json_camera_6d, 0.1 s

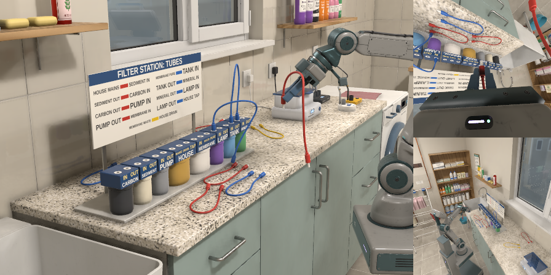R 236 -120 1644, -69 70 15, 6 27 -96, 13. Base. Camera 1523, -2 -96 -26
{"arm": {"position": [0.236, -0.120, 1.644], "rotation": [0.719, 0.658, 0.226, 0.057, 0.267, -0.962], "gripper": 0.013}, "base": [0.000, 0.000, 0.000]}

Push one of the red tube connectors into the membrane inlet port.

{"arm": {"position": [0.236, -0.120, 1.644], "rotation": [0.718, 0.658, 0.225, 0.057, 0.267, -0.962], "gripper": 0.000}, "base": [0.015, -0.001, -0.100]}
